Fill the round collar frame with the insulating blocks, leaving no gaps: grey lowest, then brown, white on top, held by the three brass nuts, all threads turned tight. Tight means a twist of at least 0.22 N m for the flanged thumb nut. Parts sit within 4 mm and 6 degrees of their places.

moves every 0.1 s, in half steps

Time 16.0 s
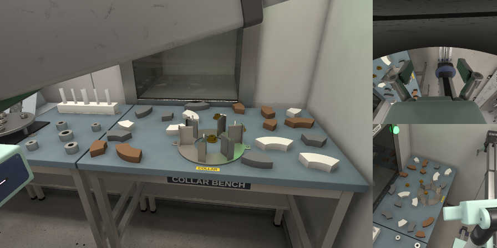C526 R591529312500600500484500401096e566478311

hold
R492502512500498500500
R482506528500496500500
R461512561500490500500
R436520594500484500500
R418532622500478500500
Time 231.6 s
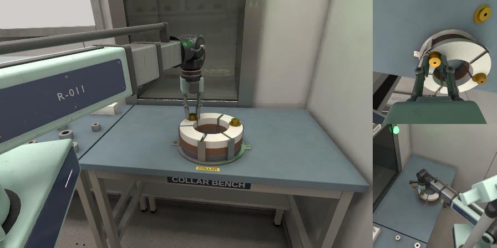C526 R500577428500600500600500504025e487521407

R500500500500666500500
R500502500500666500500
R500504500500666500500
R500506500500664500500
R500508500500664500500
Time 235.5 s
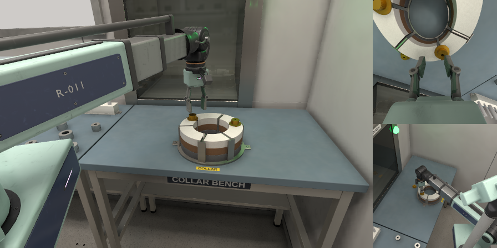C526 R505572432500600500412500453044e492517411

R543500538500360500500
R546500541500360500500
R546500541500360500500
R547500543500358500500
R547500543500358500500
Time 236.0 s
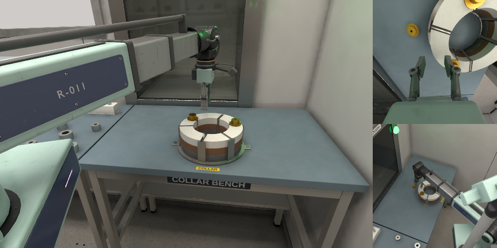C526 R514572440500600500487500401044e500517419

R547500543500358500500
R547500543500360500500
R546500541500360500500
R544500540500360500500
R540502535500358500500
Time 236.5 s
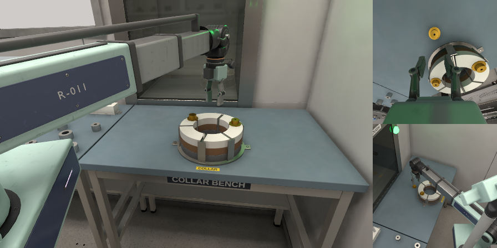C526 R523572448500600500574500432044e509517427

R533510531500358500500
R528538525502362499500
R521566519502372499500
R515580513500398500500
R509576509500428500500
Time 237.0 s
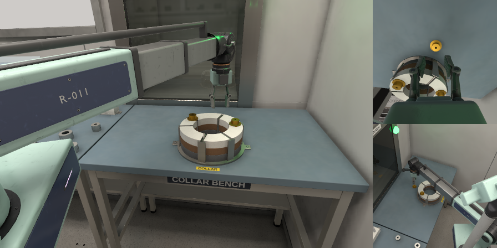C526 R528580453500600500599500516044e514523432

R504556505500458500500
R503538501
R502520499
hold
R500504500
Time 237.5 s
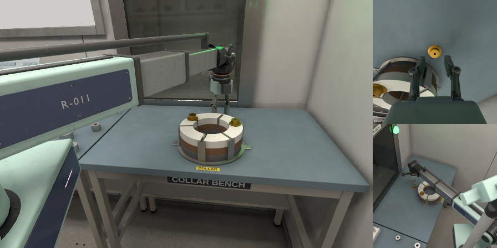C526 R529588453500600500594500534044e515530433

hold
hold
R500514500
R501530502
R501546502
R501550502
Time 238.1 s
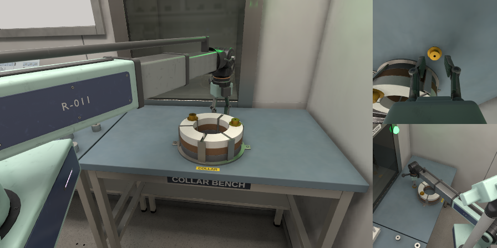C526 R529592453500600500594500534044e515533433

R500542500
R500532500500500500469
hold
R500508500
hold
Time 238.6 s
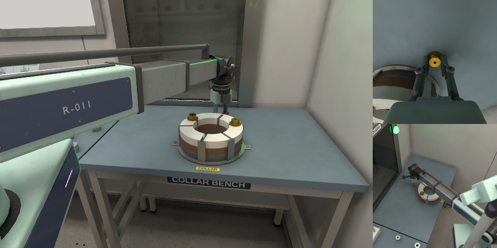C526 R529598453500600500594500534025e515539433

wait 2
R500498500
R500480500
R499452498
R498404495500496500500
R494366485500486500500
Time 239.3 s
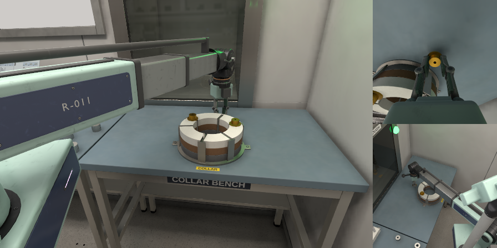C526 R529589453500600500594500534025e515533433

R484356459500460500500
R475368428500430500500
R461410393500400500500
R453450370500380500500
R449480354500368500500
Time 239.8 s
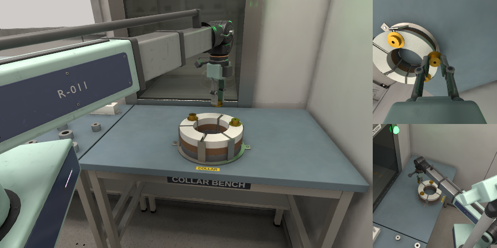C526 R523569436500600500562500579025e509514419

R447496351500364500500
R447498351500362500500
R447500351500362500500
R449500354500366500500
R451504364497374499500
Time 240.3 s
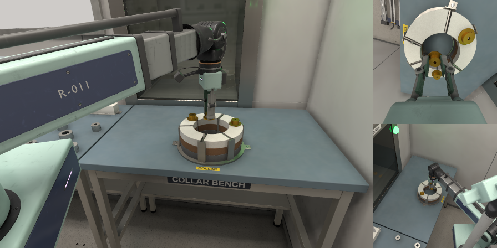C526 R512568407500600501474499597025e498514390

R461514393497400499500
R474526426497428499500
R487528460498460501500
R495522483500480500500
hold
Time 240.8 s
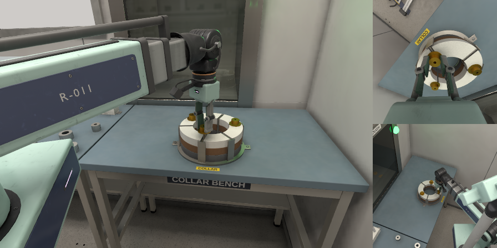C526 R508573395500600500438500578025e491517376

R499504498
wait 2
R500500500
hold
R500502500
R500506500
R500510500
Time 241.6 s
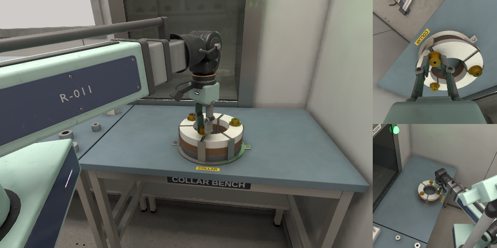C526 R508573394500600500438500578025e491518376

R500512500
R500514500
R500514500
R500514500500514500500
R500512500500536500500
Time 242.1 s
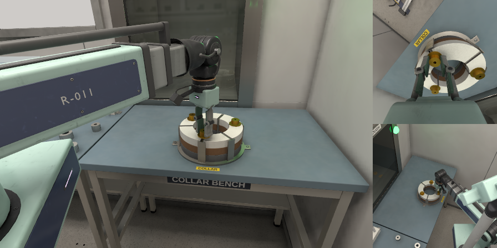C526 R508576394500600500440500580025e491520376

R500510500500572500500
R500506500500610500500
R500506500500638500500
R500506500500654500500
R500506500500660500500
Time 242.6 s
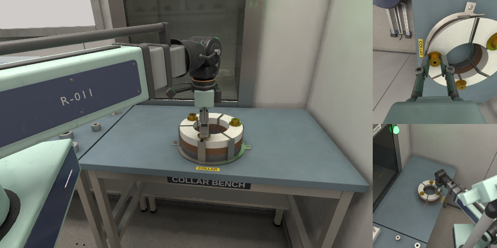C526 R508576394500600500514500599025e491520376

R500506500500662500500
R500506500500662500500
R500506500500664500500
R500506500500664500500
R500506500500664500500
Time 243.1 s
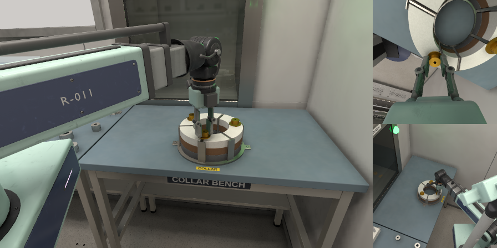C526 R508576394500600500595500532025e491520376

R500506500500662500500
R500506500500662500500
R500504500500662500500
R500504500500664500500
R500504500500664500500
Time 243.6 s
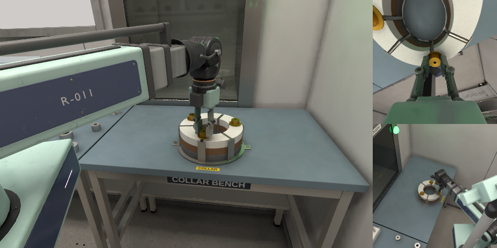C526 R508577394500600500572500430025e492520376

R500504500500664500500
R500504500500662500500
R500504500500662500500
R500504500500662500500
R500504500500664500500
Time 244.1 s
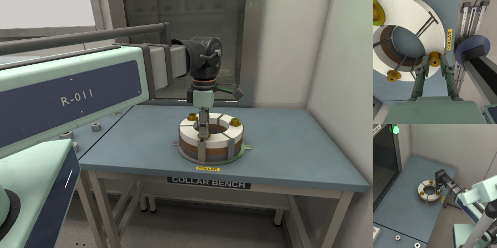C526 R508577394500600500471500404025e492521376

R500504500500664500500
R500504500500664500500
R500504500500662500500
R500504500500662500500
R500504500500662500500
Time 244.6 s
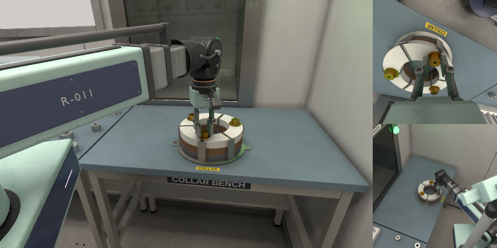C526 R508577394500600500401500483025e492521376

R500504500500664500500
R500504500500638500500
R500504500500590500500
hold
R500504500500516500500
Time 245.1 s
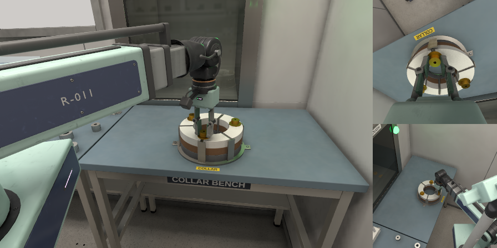C526 R508577394500600500414500552025e491521376

hold
hold
hold
R500502500500450500510
R500502500500400500509
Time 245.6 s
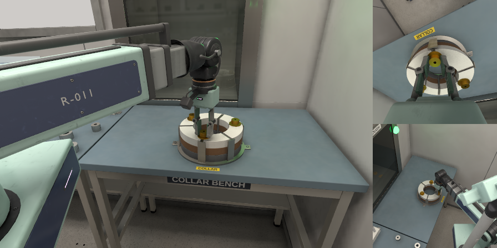C526 R508577394500600500410500544025e491521376

R500502500500358500500
R500502500500342500500
R500502500500336500500
R500502500500334500500
R500500500500334500500
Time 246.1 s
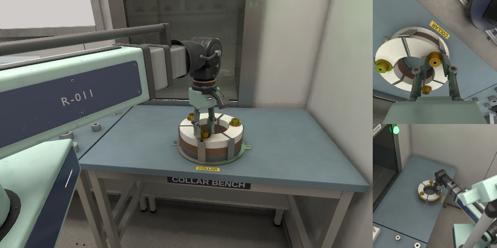C526 R508577394500600500418500443034e492521376

R500500500500334500500
R500500500500334500500
R500500500500334500500
R500500500500334500500
R500500500500334500500
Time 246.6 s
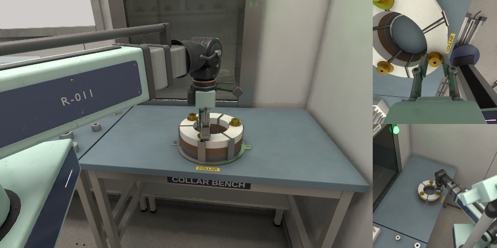C526 R508577394500600500517500401034e492521376

R500500500500334500500
R500500500500336500500
R500500500500336500500
R500500500500336500500
R500500500500334500500
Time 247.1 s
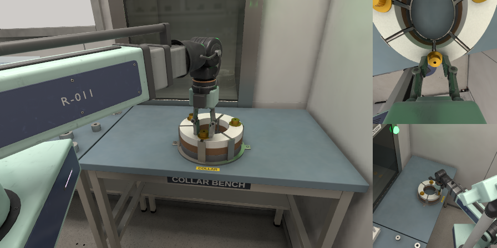C526 R508577394500600500596500472034e492521376

R500500500500334500500
R500500500500334500500
R500500500500336500500
R500500500500336500500
R500500500500336500500
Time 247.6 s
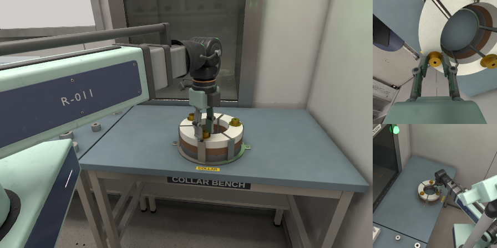C526 R508577394500600500567500575034e492521376

R500500500500334500500
R500500500500350500479
R500500500500434500500
R500500500500532500500
R500500500500612500500
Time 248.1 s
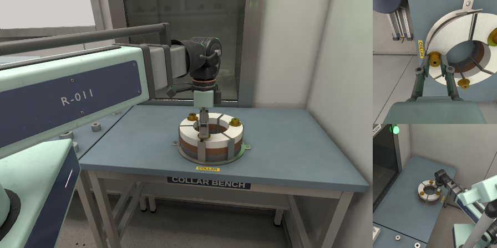C526 R508577394500600500519500598025e491521376

R500500500500648500500
R500500500500660500500
R500500500500664500500
R500500500500666500500
R500500500500666500500
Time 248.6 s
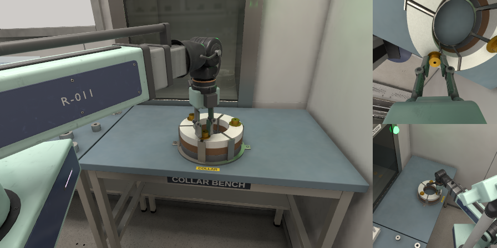C526 R508577394500600500596500529025e492521376

R500500500500666500500
R500500500500666500500
R500500500500666500500
R500500500499664498500
R500500500499664498500
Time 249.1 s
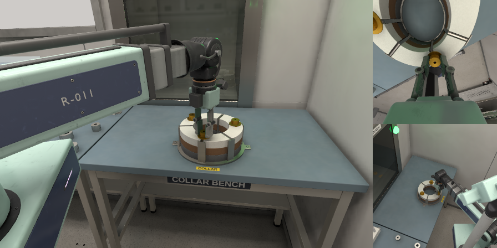C526 R508577394500600500568500426025e492521376

R500500500500664500500
R500500500500666500500
R500500500500666500500
R500500500500666500500
R500500500500666500500
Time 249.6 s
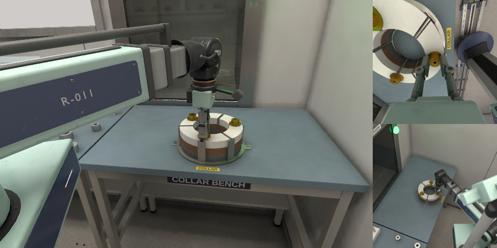C526 R508577394500600500463500407024e492521376

R500500500500666500500
R500500500500666500500
R500500500500666500500
R500500500500664500500
R500500500499664498500
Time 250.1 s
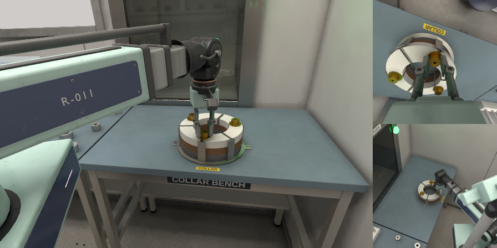C526 R508577394500600500400500493024e492521376

R500500500499656498500
R500500500499616498500
R500500500500568500500
hold
hold
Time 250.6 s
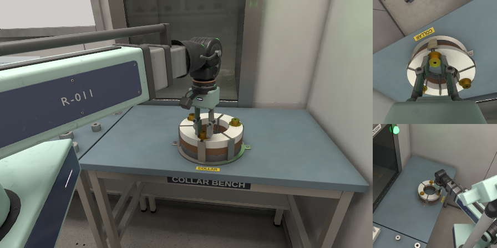C526 R508577394500600500415500553024e492521376

hold
hold
R500500500500450500510
R500500500500400500509
R500500500500358500500
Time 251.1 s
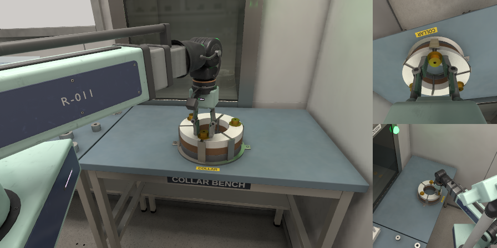C526 R508577394500600500403500526034e492521376

R500500500500342500500
R500500500500336500500
R500500500500334500500
R500500500500334500500
R500500500500336500500
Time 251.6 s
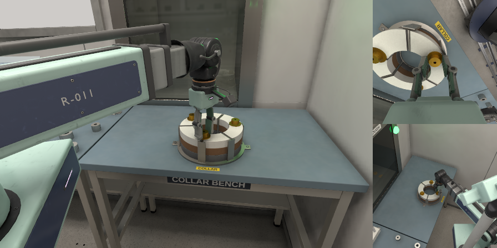C526 R508577394500600500434500425034e491521376

R500500500500336500500
R500500500500336500500
R500500500500334500500
R500500500500334500500
R500500500500334500500
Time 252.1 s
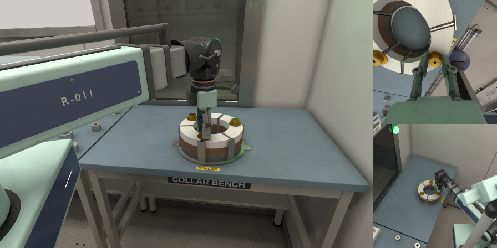C526 R508577394500600500539500408034e491521376

R500500500498336501500
R500500500498336501500
R500500500498336501500
R500500500500334500500
R500500500500334500500
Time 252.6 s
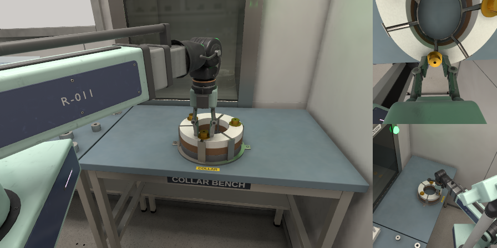C526 R508577394500600500600500494034e492521376

R500500500500334500500
R500500500500334500500
R500500500500336500500
R500500500500336500500
R500500500500336500500
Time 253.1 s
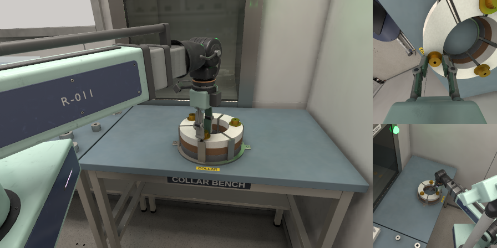C526 R508577394500600500548500588034e491521376

R500500500500350500479
R500500500500434500500
R500500500500532500500
R500500500500612500500
R500500500500648500500
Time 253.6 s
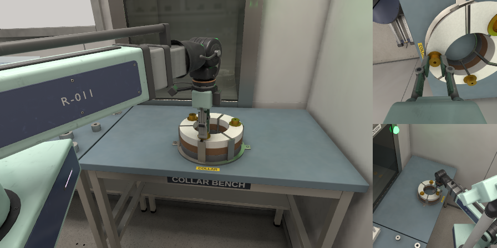C526 R508577394500600500538500592025e491521376

R500500500500660500500
R500500500500664500500
R500500500500666500500
R500500500500666500500
R500500500500666500500
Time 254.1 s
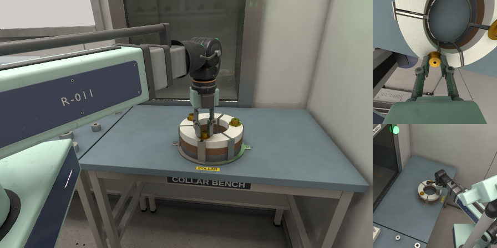C526 R508577394500600500600500507025e491521376

R500500500500664500500
R500500500500664500500
R500500500500664500500
R500500500500666500500
R500500500500666500500
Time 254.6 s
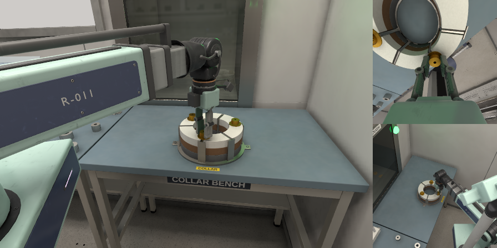C526 R508577394500600500550500413025e492521376

R500500500500666500500
R500500500500666500500
R500500500500666500500
R500500500500666500500
R500500500500666500500
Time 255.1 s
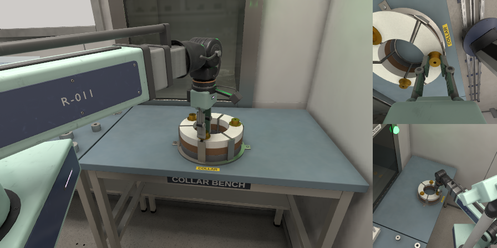C526 R508577394500600500443500418025e492521376

R500500500500664500500
R500500500500664500500
R500500500500664500500
R500500500500666500500
R500500500500658500500
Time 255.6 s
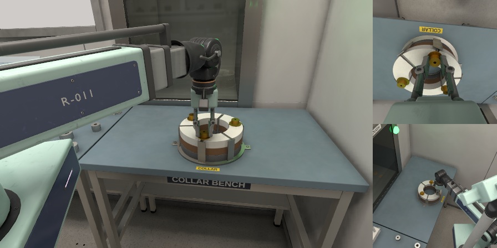C526 R508577394500600500401500516025e491521376

R500500500500616500500
R500500500500568500500
hold
hold
hold
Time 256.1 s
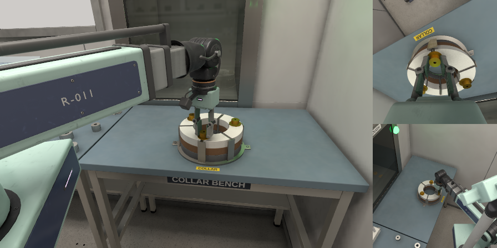C526 R508577394500600500415500553025e491521376

hold
R500500500500450500510
R500500500500400500509
R500500500500356500500
R500500500500342500500
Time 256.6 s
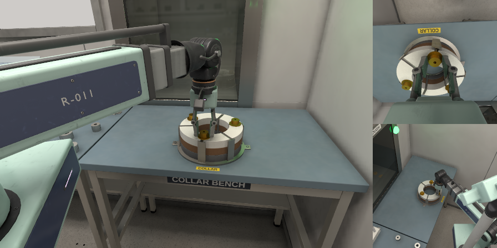C526 R508577394500600500400500505034e491521376

R500500500500336500500
R500500500500336500500
R500500500500334500500
R500500500500334500500
R500500500500334500500
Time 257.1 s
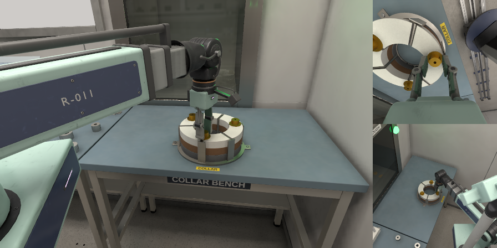C526 R508577394500600500452500412034e492521376

R500500500500336500500
R500500500500336500500
R500500500500336500500
R500500500500334500500
R500500500500334500500
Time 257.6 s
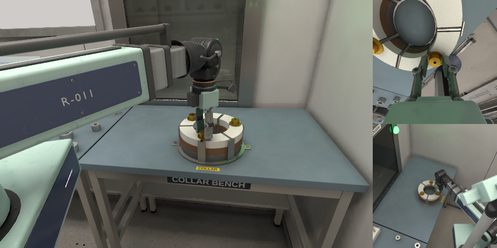C526 R508577394500600500558500418034e492521376

R500500500500334500500
R500500500500336500500
R500500500500336500500
R500500500500336500500
R500500500500334500500
